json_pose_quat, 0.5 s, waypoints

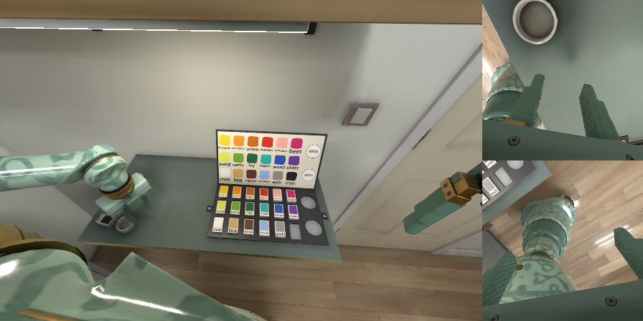R 294 -186 346, 0 0 -100, 0 -100 0, 110. L 229 409 73, 0 -1 -100, 98 -19 0, 41. Base. Head 24 46. Camera 111 33 566, 63 28 -72, 41 -91 0
{"right": {"position": [0.294, -0.186, 0.346], "rotation": [0.001, -1.000, 0.000, 0.001], "gripper": 0.110}, "left": {"position": [0.229, 0.409, 0.073], "rotation": [0.003, 0.770, 0.638, -0.001], "gripper": 0.041}, "base": [0.000, 0.000, 0.000], "head": [0.419, 0.802]}

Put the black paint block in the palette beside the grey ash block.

{"right": {"rotation": [0.000, -1.000, 0.000, 0.001]}, "left": {"position": [0.181, 0.537, 0.053], "rotation": [-0.004, 0.648, 0.762, 0.000]}, "head": [0.417, 0.802]}
